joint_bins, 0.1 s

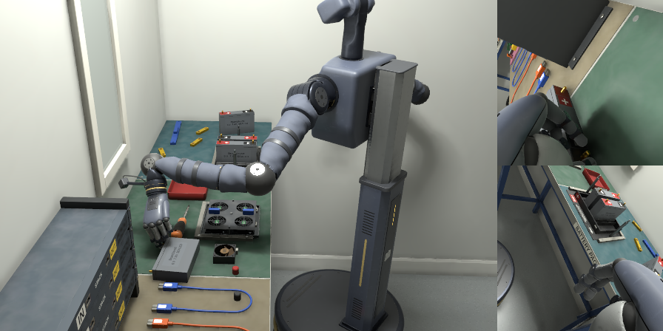R joints -32 57 49 135 107 -94 -46, 272 -329 151, 0 0 -100, 27 96 0, 60, tips 15 10 124, 24 84 125, 6 85 125, -10 40 66, -21 39 60. L joints -22 62 32 81 26 -111 85, 220 723 26, -25 -15 -96, 52 -86 0, 6, tips 15 -32 125, 16 -62 125, 6 -44 75, -10 -40 66, -21 -39 60. Torso joints 713. Base. Camera -726 1514 874, 56 -70 -45, -78 -63 0

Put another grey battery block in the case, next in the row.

128 128 128 128 128 128 128 160 128 128 128 128 128 128 128 128 128 128 128 128 128 128 128 128 127 127 128 127 129 128 17 128 128 128 128 128 128 128 128 128 128 128 128 128 128 128 128 128 128 128
